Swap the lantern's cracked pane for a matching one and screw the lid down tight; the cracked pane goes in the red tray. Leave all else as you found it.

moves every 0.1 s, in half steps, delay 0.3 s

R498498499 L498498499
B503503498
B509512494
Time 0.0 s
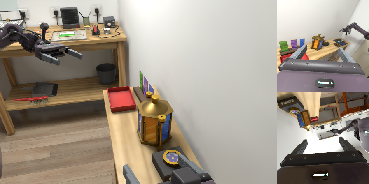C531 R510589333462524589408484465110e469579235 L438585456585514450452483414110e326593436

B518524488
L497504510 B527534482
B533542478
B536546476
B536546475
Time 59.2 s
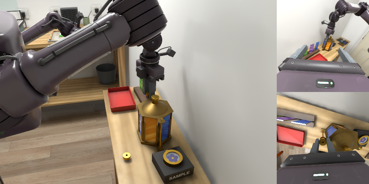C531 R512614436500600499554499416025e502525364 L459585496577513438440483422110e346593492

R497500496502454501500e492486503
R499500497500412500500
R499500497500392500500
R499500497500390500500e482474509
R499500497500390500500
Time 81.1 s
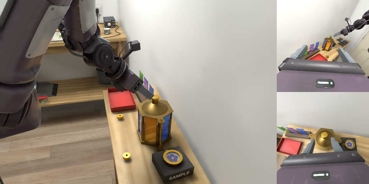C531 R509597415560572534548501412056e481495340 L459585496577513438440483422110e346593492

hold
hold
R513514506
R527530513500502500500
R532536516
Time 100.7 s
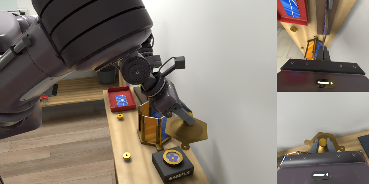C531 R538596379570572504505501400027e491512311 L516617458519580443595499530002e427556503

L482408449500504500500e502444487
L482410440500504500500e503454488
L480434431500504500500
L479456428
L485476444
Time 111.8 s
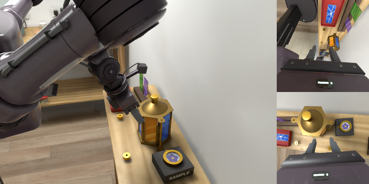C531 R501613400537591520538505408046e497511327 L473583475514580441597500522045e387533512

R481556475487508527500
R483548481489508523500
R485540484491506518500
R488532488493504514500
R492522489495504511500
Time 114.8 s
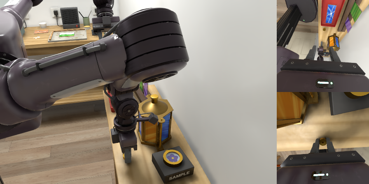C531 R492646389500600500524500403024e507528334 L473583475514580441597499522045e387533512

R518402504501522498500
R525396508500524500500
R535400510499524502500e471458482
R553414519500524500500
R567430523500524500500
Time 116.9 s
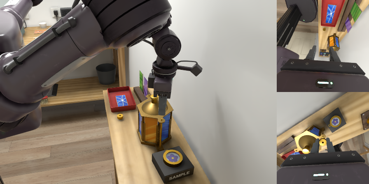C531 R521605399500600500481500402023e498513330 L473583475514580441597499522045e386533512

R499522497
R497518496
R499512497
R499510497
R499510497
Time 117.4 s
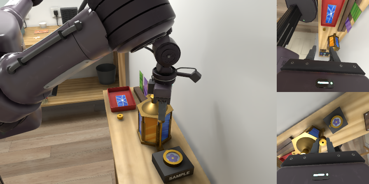C531 R521611399500600500481500402023e500515331 L473583475514580441597499522045e386533512

hold
hold
R499500497500548500500
R499500497500594500500e510516503
R499500497500610500500
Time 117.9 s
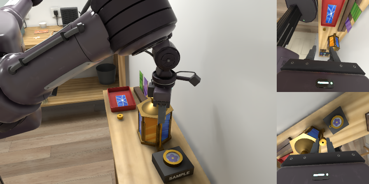C531 R521613399500600500481500402023e501516331 L473583475514580441597499522045e386533512

R498500499500610500500
R498500499500610500500
R498500499500610500500e508516502
R498500499500612500500
R498500499500610500500
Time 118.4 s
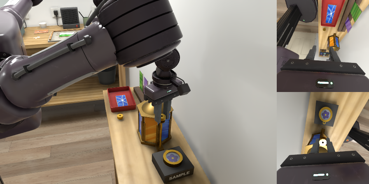C531 R521613399500600500413500451023e503520330 L473583475514580441597499522045e387533512

R500500500500610500500e502502505
R500500500500610500500
R500500500500612500500e502502505
R501500498500612500500e499494506
R501500498500610500500
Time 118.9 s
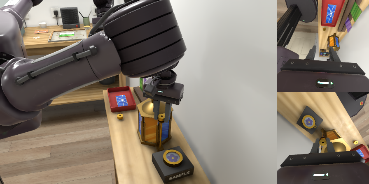C531 R520613399500600500414500550023e504523329 L473583475514580441597499522045e387533512

R501500498500610500500e501500507
R501500498500612500500e499496506
R501500498500610500500
R501500498500610500500e501502503
R501500498501612498500e497496505
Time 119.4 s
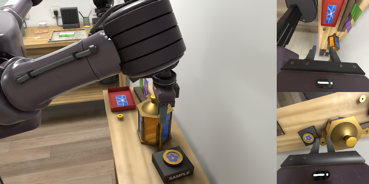C531 R520613399500600500501500600023e504523329 L473583475514580441597499522045e387533512

R501500498501612498500
R501500498500610500500e501498507
R501500498500610500500e499494506
R501500498501610498500
R501500498500610500500e500500504
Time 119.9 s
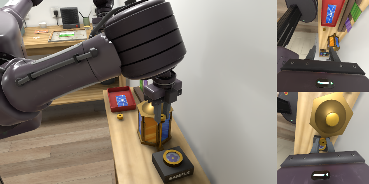C531 R520613399500600500587500549023e504524329 L473583475514580441597499522045e387533512

R501500498500612500500e499494506
R499500497501612498500e502502505
R499500497501610498500e500498504
R499500497500610500500
R499500497500602500512e505510504
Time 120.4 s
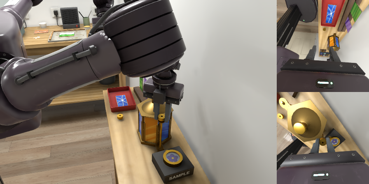C531 R521613399500600500586500449023e504524329 L473583475514580441597499522045e387533512

R499500497500564500500
R499500497500524500500
hold
hold
hold
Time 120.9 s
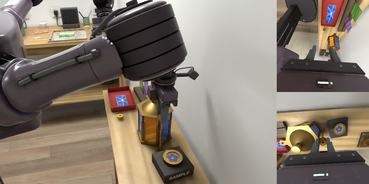C531 R521613399500600500523500403024e505525329 L473583475514580441597499522045e387533512

R498500499500492500500
R498500499501452498500
R498498499500412500500e496486509
R499498497500394500500
R499498497500390500500e493480510
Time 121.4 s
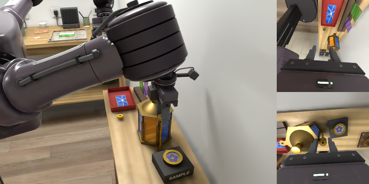C531 R521614399500600500529500404035e505525329 L473583475514580441597499522045e386533512

R497500496500388500500
R496498498500388500500
R496500498500390500500e490480511
R499498497501390498500
R499498497500390500500e499498506
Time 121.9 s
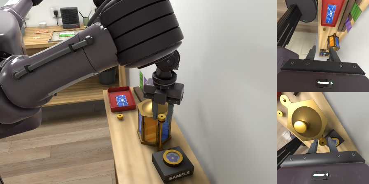C531 R521614399500600500597500474035e503520330 L473583475514580441597499522045e386533512

R499500497500390500500
R499500497500390500500e503504504
R499498497500390500500
R499498497500390500500e503502504
R496498498500388500500
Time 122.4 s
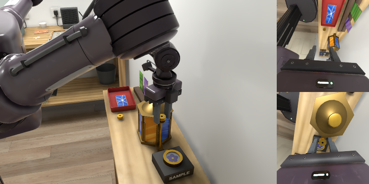C531 R521614399500600500571500570035e501517331 L473583475514580441597499522045e386533512

R497500496500390500500e500500504
R499500497500390500500e504508502
R499498497500390500500
R499498497500388500500e503502504
R499500497500388500500
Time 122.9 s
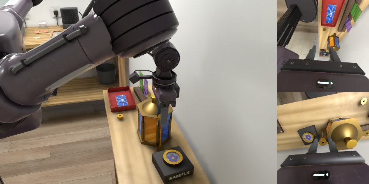C531 R520614399500600500475500597035e501517331 L473583475514580441597499522045e386533512

R499500497502390501500e503502504
R498498499502390501500e503504504
R498498499500390500500
R499500497500388500500e502504505
R499498497500390500500
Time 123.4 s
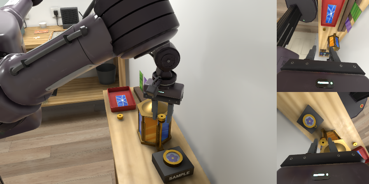C531 R521613399500600500404500527035e501517331 L473583475514580441597499522045e386533512

R499500497500390500500e502502505
R499498497500396500465
R499498497500434500500e503502504
R498498499500476500500
hold
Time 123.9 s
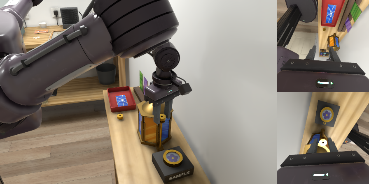C531 R521614399500600499428500430035e501517331 L473583475514580441597499522045e386533512

hold
hold
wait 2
R499500497501546498500
R499500497501592498500
R499500497500610500500
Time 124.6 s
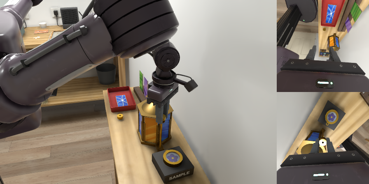C531 R521613399500600499443499418023e501517332 L473583475514580441597499522045e387533512

R498500499500612500500
R498500499501610498500e507516499
R498500499501610498500
R498500499501612498500e504506502
R500500500501612498500e501500503
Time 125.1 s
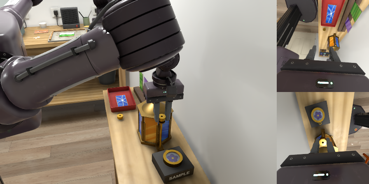C531 R521613399500600499401500489023e504522330 L473583475514580441597499522045e387533512

R500500500501610498500
R501500498501610498500e503504504
R501500498500610500500e499496506
R501500498500612500500
R501500498501612498500e500498504
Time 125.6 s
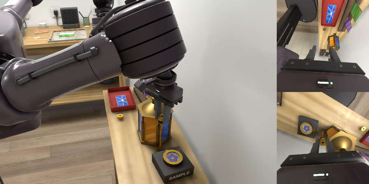C531 R520613399499600500441500581023e504524329 L473583475514580441597499522045e387533512

R501500498500610500500
R501500498500610500500e504506506
R501500498500612500500e498496508
R501500498500612500500
R501500498498610499500e503504504
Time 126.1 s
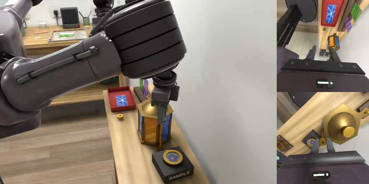C531 R520613399499600500540500592023e505524329 L473583475514580441597499522045e387533512

R501500498500610500500e498494508
R499500497500610500500
R499500497500612500500e500498509
R499500497500612500500e498494508
R499500497500610500500
